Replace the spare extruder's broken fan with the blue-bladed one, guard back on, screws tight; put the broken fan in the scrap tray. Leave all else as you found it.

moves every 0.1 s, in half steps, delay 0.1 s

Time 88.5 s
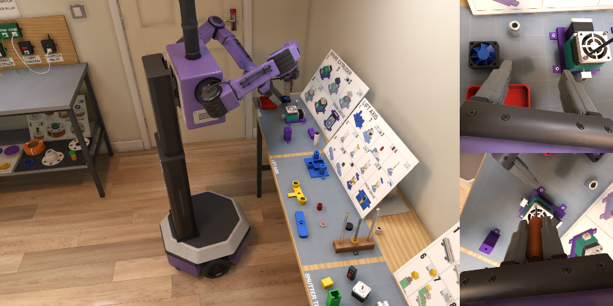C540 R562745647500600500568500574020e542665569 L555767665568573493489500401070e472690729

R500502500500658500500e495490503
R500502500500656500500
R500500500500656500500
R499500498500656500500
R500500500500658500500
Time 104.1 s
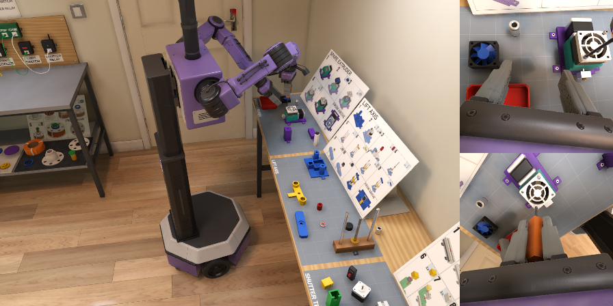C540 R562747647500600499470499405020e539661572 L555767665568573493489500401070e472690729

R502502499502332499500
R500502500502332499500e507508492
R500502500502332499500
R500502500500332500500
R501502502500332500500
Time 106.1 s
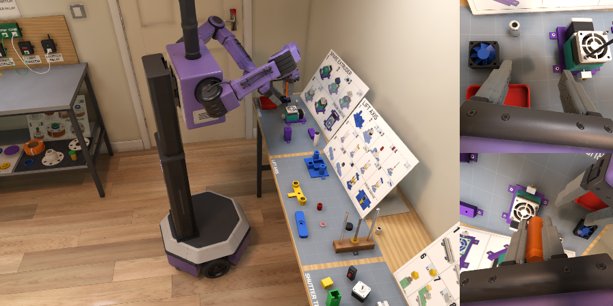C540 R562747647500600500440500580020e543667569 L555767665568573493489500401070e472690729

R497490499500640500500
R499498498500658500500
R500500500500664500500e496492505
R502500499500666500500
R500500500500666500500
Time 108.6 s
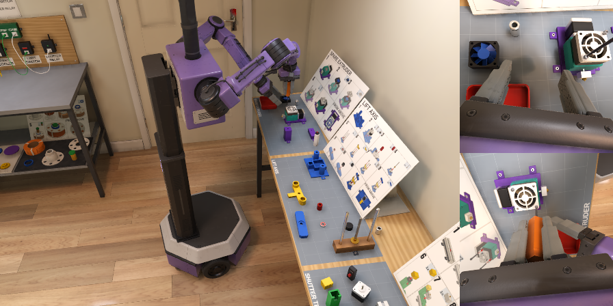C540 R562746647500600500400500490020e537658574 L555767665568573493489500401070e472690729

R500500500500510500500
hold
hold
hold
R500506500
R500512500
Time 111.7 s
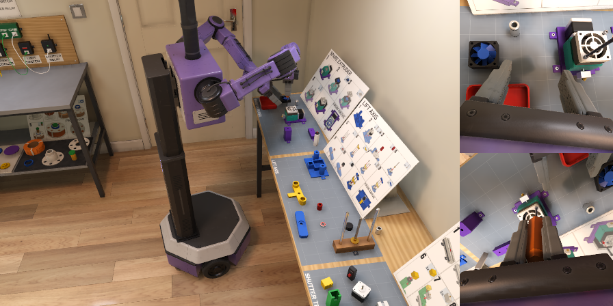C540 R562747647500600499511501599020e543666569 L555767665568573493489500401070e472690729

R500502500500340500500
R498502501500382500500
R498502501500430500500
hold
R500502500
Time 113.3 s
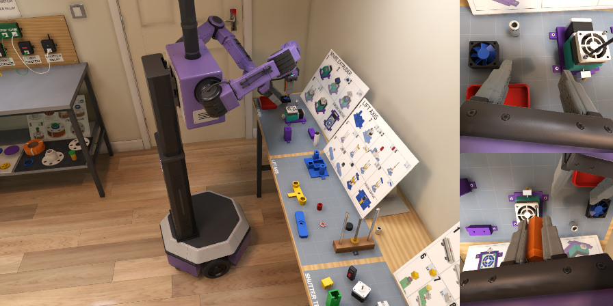C540 R562745647500600500485500599020e543666569 L555767665568573493489500401070e472689729

R500502500500666500500
R500500500500666500500
R499500498500666500500
R500500500500666500500
R499502498500666500500e495490503
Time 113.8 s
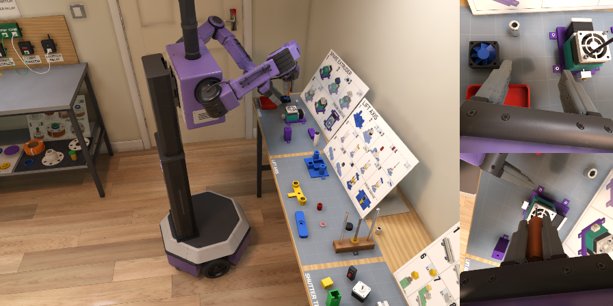C540 R562745647500600500581500559020e542665569 L555767665568573493489500401070e472690729

R500502500500666500500
R499500498499666498500
R500500500499668498500
R500500500500668500500
R500500500500668500500e492488507
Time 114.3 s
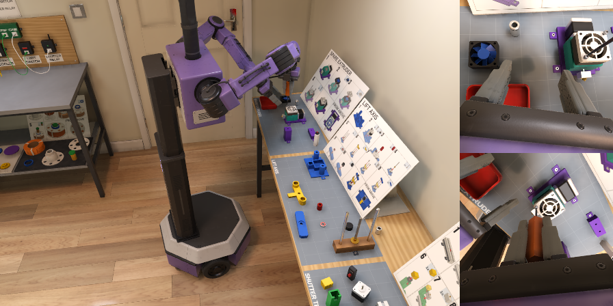C540 R562745647500600500588500453020e541663570 L555767665568573493489500401070e472690729

R500500500500666500500
R500500500500666500500
R500500500500666500500
R499502498500668500500
R499502498500668500500e489486513
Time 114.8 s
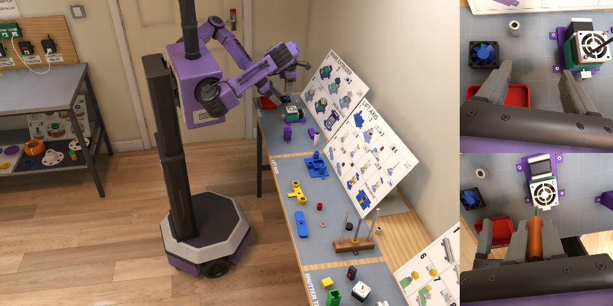C540 R562745647500600500497500400020e540661571 L555767665568573493489500401070e472690729

R500502500500668500500
R500500500498666501500
R500500500500666500500
R500500500500658500500
R500500500500618500500
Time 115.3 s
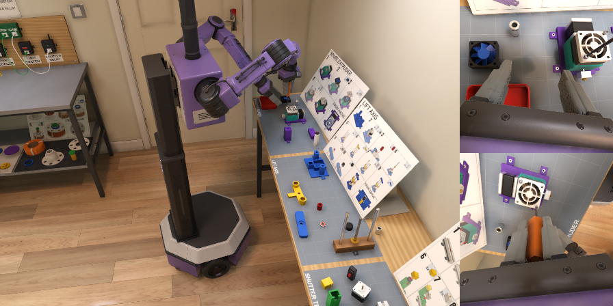C540 R562746647500600500409500458020e538659573 L555767665568573493489500401070e472690729

hold
hold
R500500500500510500500
hold
R499500498500502500500
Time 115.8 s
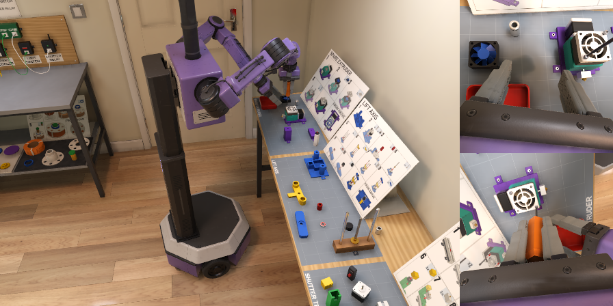C540 R562746647500600500400500498020e537658574 L555767665568573493489500401070e472690729

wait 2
R500504500
R500510500500498500500
R500510500500488500500e498502505
R500508500500472500500
R500502500500434500500
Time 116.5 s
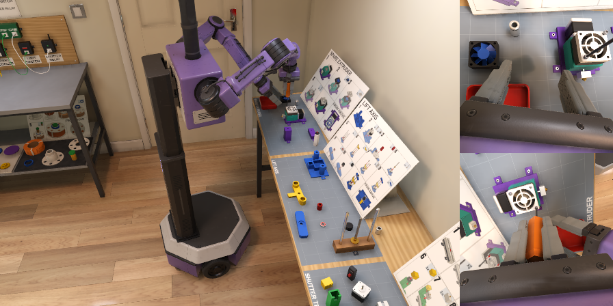C540 R562747647500600500400500497020e537658574 L555767665568573493489500401070e472690729

R500502500500398500500
R500502500500370500500
R500502500500356500500
R500502500500350500500
R500502500500348500500
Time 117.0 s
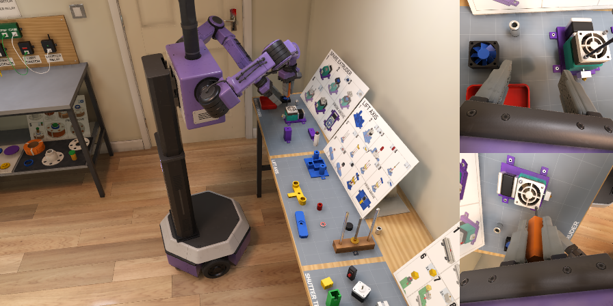C540 R562747647500600500421500439020e538660573 L555767665568573493489500401070e472690729

R502502499501346502500e509510491
R502502499501346502500
R502502499501348502500
R500502500502348499500
R500502500502348499500
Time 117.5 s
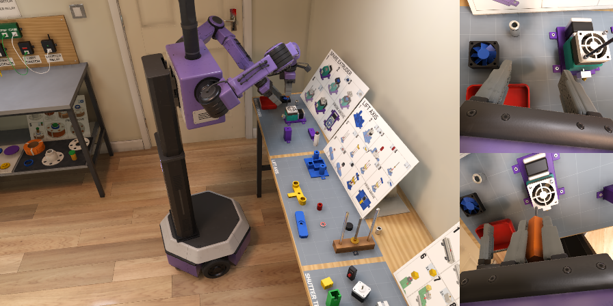C540 R562747647500600499511500401020e540662572 L555767665568573493489500401070e472689729

R500502500502348499500
R502502499501348502500
R501502502501346502500
R501502502500346500500e503506498
R500502500502356499500
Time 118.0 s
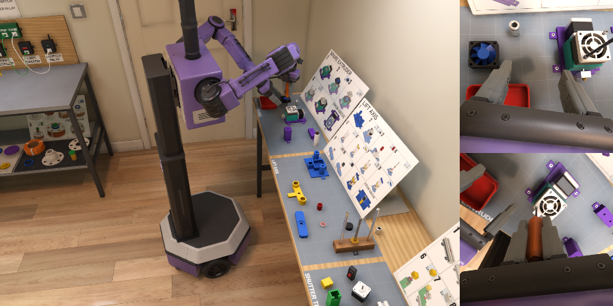C540 R562747646500600499590500456020e541664570 L555767665568573493489500401070e472690729

R500492500502404499500
R500484500503466501500
R501482502501538502500
R501484502500594500500
R499492498500628500500
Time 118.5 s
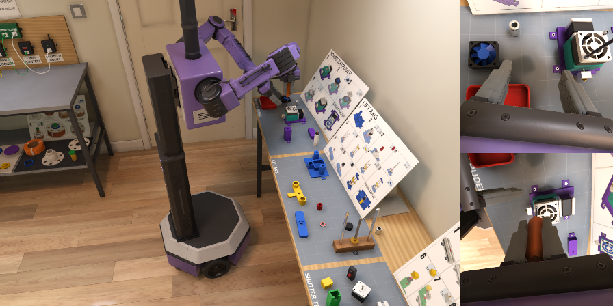C540 R562746647500600500600500508020e542664569 L555767665568573493489500401070e472689729

R499498498500644500500e492488507
R500500500500648500500
R500500500500650500500
R500500500500650500500
R500500500500652500500
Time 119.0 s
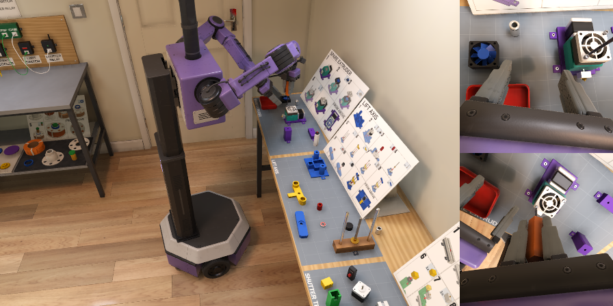C540 R562745647500600500568500427020e540662570 L555767665568573493489500401070e472690729

R499502498500652500500
R499502498498652501500e490488510
R500502500498652501500
R498502501500652500500
R500502500500652500500
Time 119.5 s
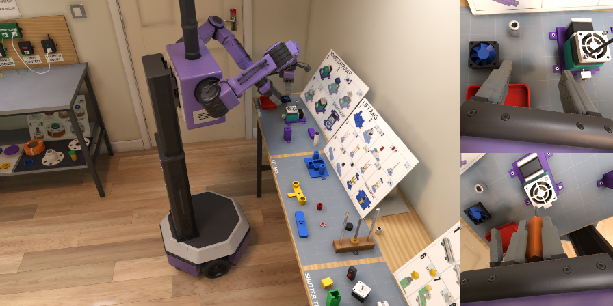C540 R562745647500600500474500403020e539660572 L555767665568573493489500401070e472690729

R498502501500652500500
R500502500500652500500
R500502500500644500500e485486515
R500500500500606500500
R500500500500562500500
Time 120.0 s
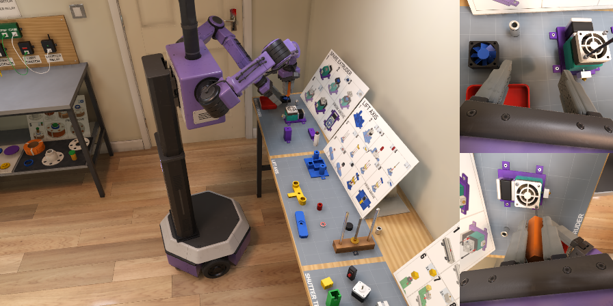C540 R562746647500600500404500471020e537658573 L555767665568573493489500401070e472690729

hold
R500498500500510500500
hold
hold
R499500498
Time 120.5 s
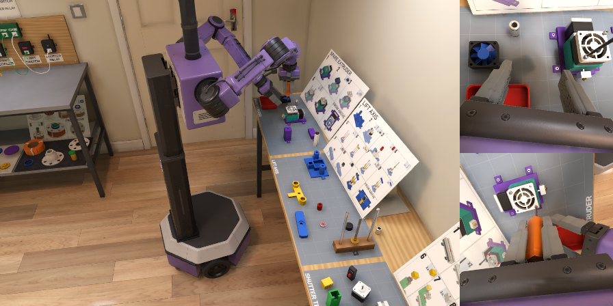C540 R562746647500600500400500498020e536657574 L555767665568573493489500401070e472690729

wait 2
R502506499
R502510499
R500512500500490500500
R500508500500472500500
R500504500500430500500
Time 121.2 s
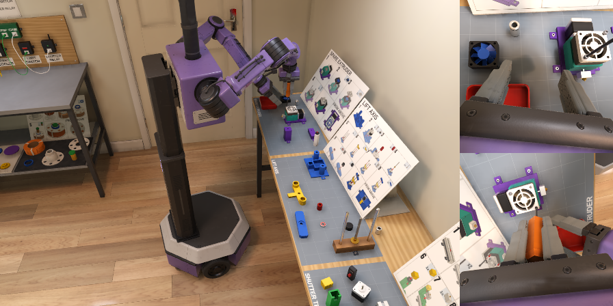C540 R562747647500600500400500497020e536657574 L555767665568573493489500401070e472690729

R500502500500388500500
R500502500500356500500 L500500500
R500502500500338500500
R500502500500332500500e513514490
R502502499500330500500
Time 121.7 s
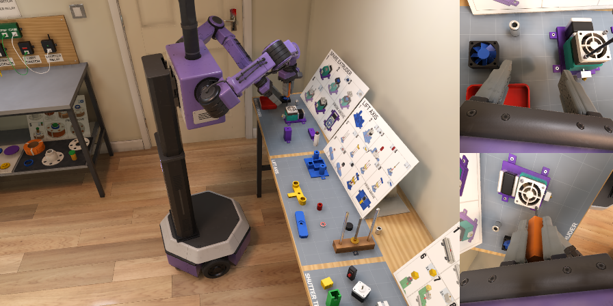C540 R562747647500600500425500434020e538660573 L555767665568573493489500401070e472690729

R502502499500330500500
R502502499500332500500
R502502499501332502500
R502502499501332502500e506510494
R502502499503332501500
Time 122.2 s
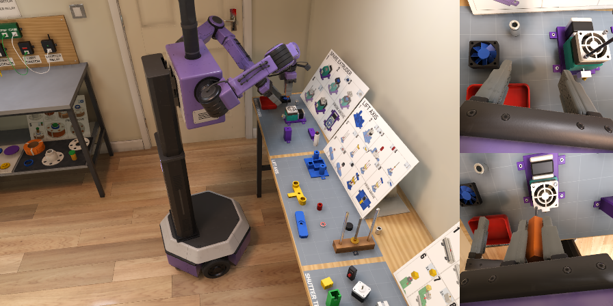C540 R562747647500600499527499404020e540662571 L555767665568573493489500401070e472689729

R500502500502330499500
R500502500502330499500
R500502500502330499500
R501502502500332500500
R501502502500332500500
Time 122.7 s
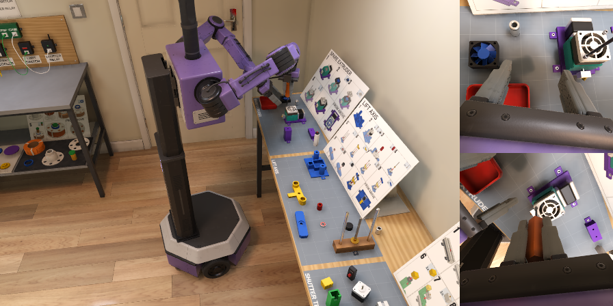C540 R562747646500600500599500483020e542664570 L555767665568573493489500401070e472689729

R500502500500332500500e503506501
R500502500500332500500
R500502500501330502500
R500502500500330500500
R500502500500332500500
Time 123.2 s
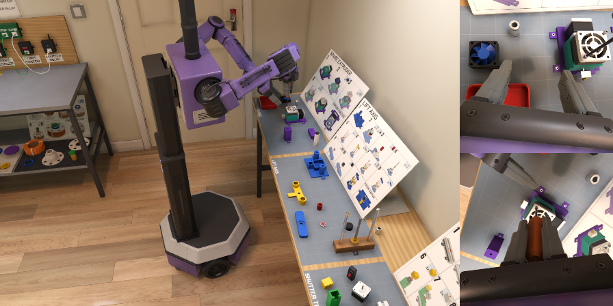C540 R562747647500600500558500581020e542666569 L555767665568573493489500401070e472689729

R500502500500340500500
R501502497500382500500
R500502496500430500500
R500502500
R497502506
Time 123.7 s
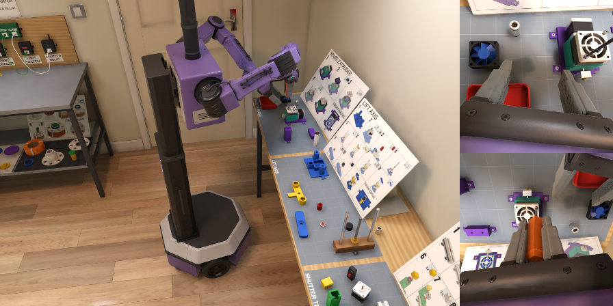C540 R562747646500600500470500595020e543667568 L555767665568573493489500401070e472689729

R498498508
R497492506
R499488503
R500486500
R500488500
